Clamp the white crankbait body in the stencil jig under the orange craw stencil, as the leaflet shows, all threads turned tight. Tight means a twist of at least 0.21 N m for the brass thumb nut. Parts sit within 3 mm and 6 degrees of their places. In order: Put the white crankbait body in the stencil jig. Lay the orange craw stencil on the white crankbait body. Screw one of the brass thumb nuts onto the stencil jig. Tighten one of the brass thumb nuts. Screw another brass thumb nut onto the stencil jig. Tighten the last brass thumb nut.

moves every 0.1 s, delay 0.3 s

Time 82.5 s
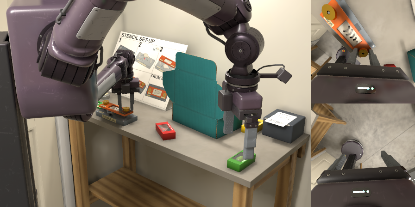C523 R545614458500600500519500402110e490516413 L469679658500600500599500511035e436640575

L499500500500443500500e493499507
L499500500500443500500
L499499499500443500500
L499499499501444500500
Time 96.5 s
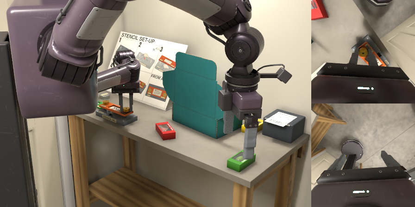C523 R545614458500600500519500402110e490516413 L469679658500600500400500498027e423635592

L499499500500556500500
L499499500500557500500
L498499500500557500500
L498499500500556500500
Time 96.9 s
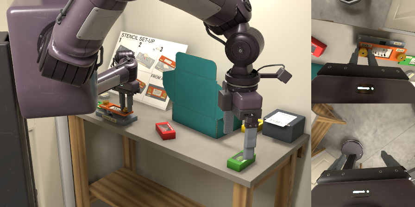C523 R545614458500600500519500402110e490516413 L470679658499600500428499570027e426637586

L498499500500556500500
L498499500499556500500
L498499500499556500500
L498499500500556500500
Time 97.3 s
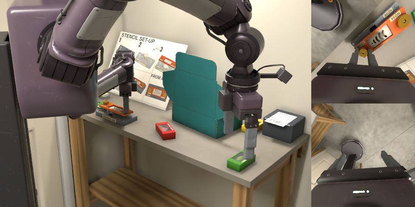C523 R545614458500600500519500402110e490516413 L470679658500600501507499600026e429639580

L499499500500556500500
L499499500500553500510
L499499500500534500509
L498499500500512500500
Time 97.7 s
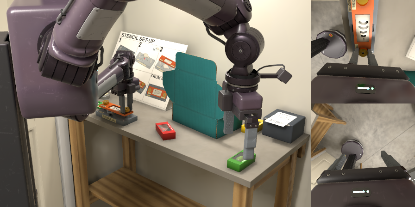C523 R545614458500600500519500402110e490516413 L470679658500600500580500559026e433639576

L498499500500502500500
L499500500
hold
hold
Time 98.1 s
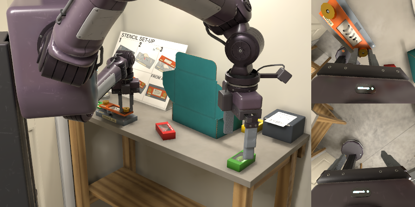C523 R545614458500600500519500402110e490516413 L469679658500600500599500511036e436640575

hold
hold
L499499499500476500500e499500502
L499499500500452500500
L499499500500444500500
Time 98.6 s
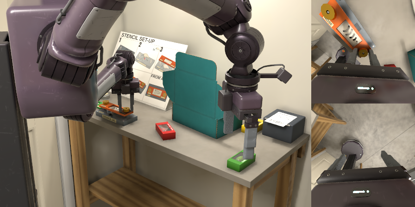C523 R545614458500600500519500402110e490516413 L469679658500600500599500511035e436640575

L499500499500443500500
L499500499500443500500
L499499500500443500500
L499499500500444500500
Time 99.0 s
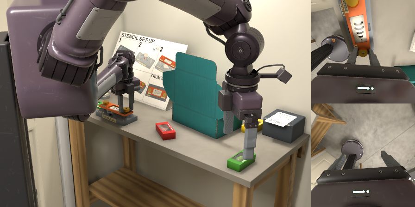C523 R545614458500600500519500402110e490516413 L469679658500600500577500564035e434640576

L499499500500444499500
L499500500500444500500
L499500499500443500500
L499499499501443500500
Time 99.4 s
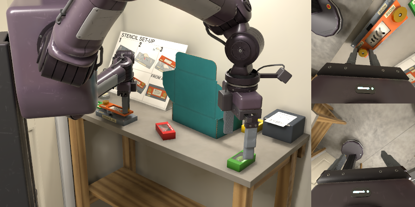C523 R545614458500600500519500402110e490516413 L469679658500600500500500600035e429639581

L499499500500444500500
L499499500500444500500
L499499500500447500485
L499500499500463500500
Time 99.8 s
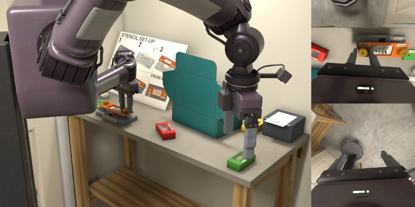C523 R545614458500600500519500402110e490516413 L469679658500600500424500564035e426637586

L499499499500481500500
L499499499500497500500
L499499499500511500500
L499499499500531500500
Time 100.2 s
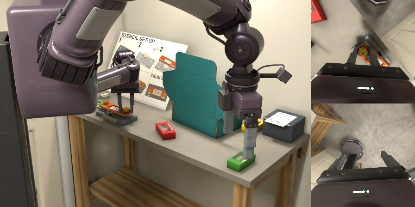C523 R545614458500600500519500402110e490516413 L469679658500600500400500496035e423635593

L499499499500548500500
L499499500500555500490
L499499500500556500500
L498499500500556500500
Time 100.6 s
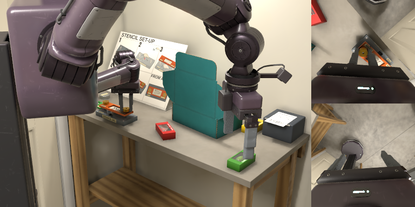C523 R545614458500600500519500402110e490516413 L470679658500600500401500513027e424636591

L498499500500556500500
L498499500500556500500
L498499500500557500500
L498499500500557500500
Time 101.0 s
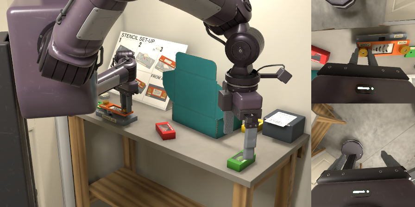C523 R545614458500600500519500402110e490516413 L470679658500600500445500584026e427638585

L498499500500556500500
L498499500500556500500
L498499500500556500500
L498499500500556500500
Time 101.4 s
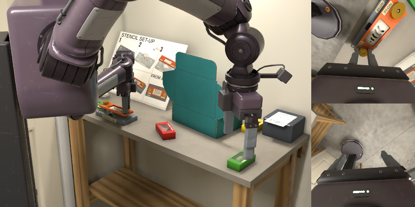C523 R545614458500600500519500402110e490516413 L470679658500600500529500596026e430639579

L498499500500553501510
L498499500500533501509
L499499500500512500500
hold
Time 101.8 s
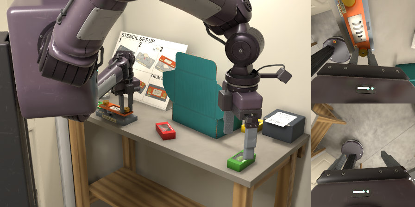C523 R545614458500600500519500402110e490516413 L470679658500600500591500540026e435640575

hold
hold
L499500500
hold
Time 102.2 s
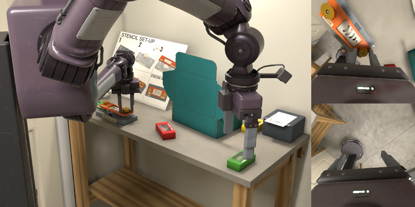C523 R545614458500600500519500402110e490516413 L469679658500600500599500511035e436640575

hold
L499499500500476500500e499500502
L499499500500452500500
L499499500500444500500
L499500499500443500500
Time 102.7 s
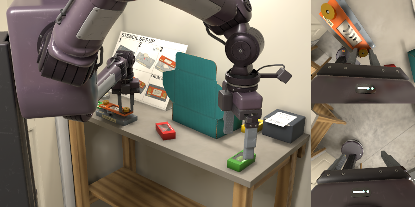C523 R545614458500600500519500402110e490516413 L469679658500600500599500511035e436640575

L499500499500443500500
L499499499500444499500
L499499500500444499500
L499500500500444500500
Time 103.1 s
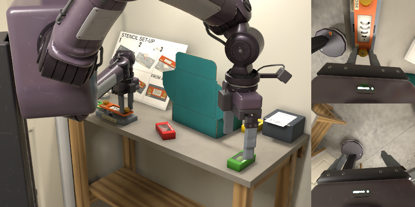C523 R545614458500600500519500402110e490516413 L469679658499600500561500579035e432639577

L499500500500443500500
L499499499500443500500
L499499499500444500500
L499500500500444500500
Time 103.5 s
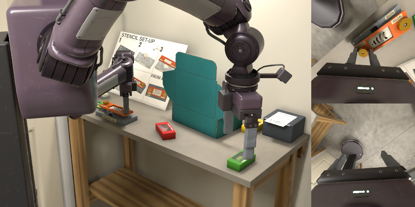C523 R545614458500600500519500402110e490516413 L469679658500600500479500598035e429639582

L499499500500443500500
L499499500500447500485
L499500499500463500500
L499499499500482500500
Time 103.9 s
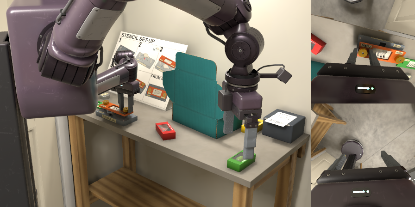C523 R545614458500600500519500402110e490516413 L469679658500600500412500547035e425637588

L499499499500497500500
L499499499500510500500
L499499500500531500500
L499499500500548500500
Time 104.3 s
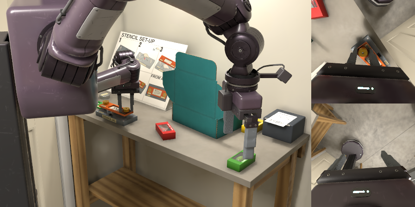C523 R545614458500600500519500402110e490516413 L469679658500600500400500491029e423635593

L499499500500555500500
L499499500500557500490
L499499500500557500500
L499499500500556500500
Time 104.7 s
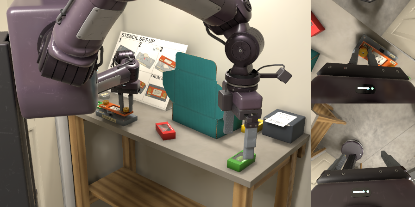C523 R545614458500600500519500402110e490516413 L470679658500600500406500533027e425636589

L498500500500556500500
L498500500500556500500
L498500500500556500500
L498500500500556500500
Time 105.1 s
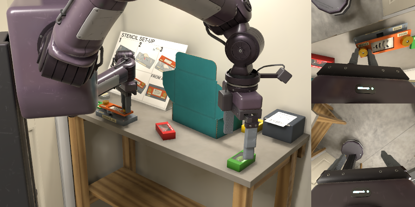C523 R545614458500600500519500402110e490516413 L470679658500600500464500593027e428638583

L498500500500556500500
L499500500500557500500
L499500500500557500500
L499500500500552500510
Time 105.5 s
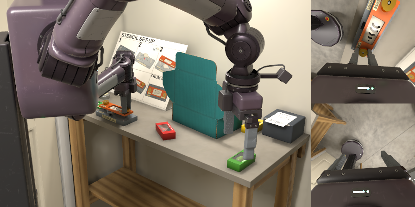C523 R545614458500600500519500402110e490516413 L470679658500600500548500588026e431639578

L498500500500533500509
L498500500500512500500
L499499500500502500500
hold
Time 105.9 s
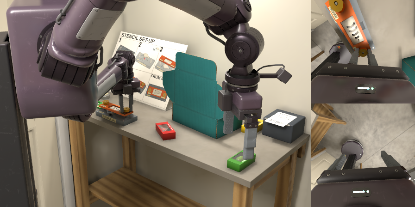C523 R545614458500600500519500402110e490516413 L470679658500600500598500522026e435640575

L499499500500500500500
L499500500
hold
hold
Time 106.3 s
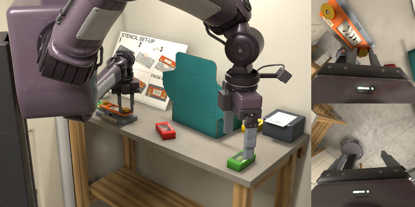C523 R545614458500600500519500402110e490516413 L469679658500600500599500511035e436640575

L499499500500476500500e499499502
L499499500500453500500
L499499499500446500500
L499500499500445500500
L499500500500445500500
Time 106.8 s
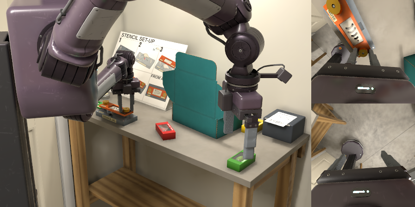C523 R545614458500600500519500402110e490516413 L469679658500600500594500535035e436640575

L499499500500446500500
L499499499500446500500
L499499499501445500500
L499499500501445500500
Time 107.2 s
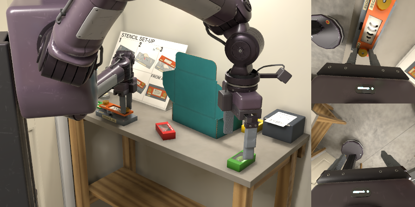C523 R545614458500600500519500402110e490516413 L469679658500600500536500593035e432639578

L499500500500446499500
L499499500500446499500
L499499499500448500485
L499500499500464500500
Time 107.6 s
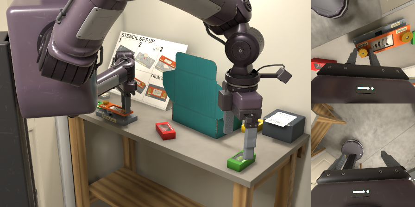C523 R545614458500600500519500402110e490516413 L469679658500600500454499589035e428638583

L499500500500482500500
L499499500500498500500
L499499499500511500500
L499499500500529500500
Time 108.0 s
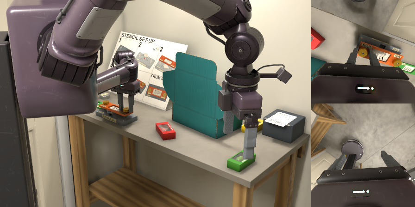C523 R545614458500600500519500402110e490516413 L469680658500600500410500544035e425637588

L499499500500546500500
L499499500500554500500
L499499500500555500490
L499499500500554500500
